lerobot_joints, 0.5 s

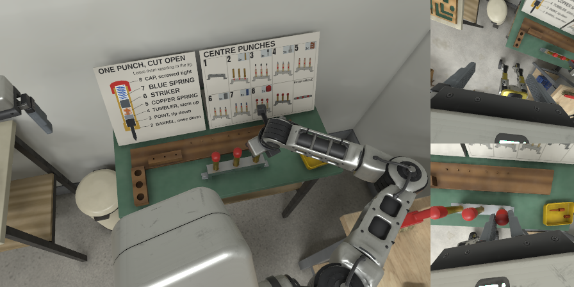R joints 82 62 -88 111 70 -77 -139, 475 -278 163, 31 -3 -95, 16 -98 9, 26. L joints 145 23 -129 49 -45 114 -162, 472 254 540, 0 0 -100, 0 -100 0, 110. Torso joints 465. Base. Camera 102 -10 1024, 44 -14 -89, -31 -95 0
{"right_j1.pos": 82.2, "right_j2.pos": 61.7, "right_j3.pos": -87.6, "right_j4.pos": 110.5, "right_j5.pos": 70.0, "right_j6.pos": -77.0, "right_j7.pos": -139.2, "right_grip.pos": 23, "left_j1.pos": 144.7, "left_j2.pos": 22.6, "left_j3.pos": -129.2, "left_j4.pos": 49.0, "left_j5.pos": -44.9, "left_j6.pos": 113.6, "left_j7.pos": -161.6, "left_grip.pos": 100, "t1.pos": 464.7, "forward.pos": 0.0, "left.pos": 0.0, "turn_left.pos": 0.0}

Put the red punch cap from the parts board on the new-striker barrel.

{"right_j1.pos": 83.3, "right_j2.pos": 55.2, "right_j3.pos": -86.7, "right_j4.pos": 97.9, "right_j5.pos": 81.7, "right_j6.pos": -84.7, "right_j7.pos": -147.1, "right_grip.pos": 0, "left_j1.pos": 144.6, "left_j2.pos": 22.6, "left_j3.pos": -129.2, "left_j4.pos": 49.0, "left_j5.pos": -44.9, "left_j6.pos": 113.6, "left_j7.pos": -161.6, "left_grip.pos": 100, "t1.pos": 464.7, "forward.pos": 0.0, "left.pos": 0.0, "turn_left.pos": 0.0}
